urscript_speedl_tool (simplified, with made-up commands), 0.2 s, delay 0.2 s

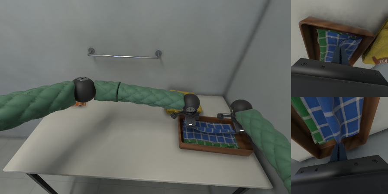R 524 659 510, 36 93 12, 11 -17 98, 3. L 266 658 540, 23 96 13, 11 -16 98, 3. Base. Camera 745, 1 64 77, 100 -2 0

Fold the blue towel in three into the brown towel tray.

right: speedl(in_tool([0.016, -0.071, 0.039, 0.02, 0.01, 0.00]), a=5)
right: rq_move(243)
left: speedl(in_tool([0.009, -0.070, 0.043, 0.03, 0.01, 0.00]), a=5)
left: rq_move(241)
set_base([0.000, 0.000, 0.00])
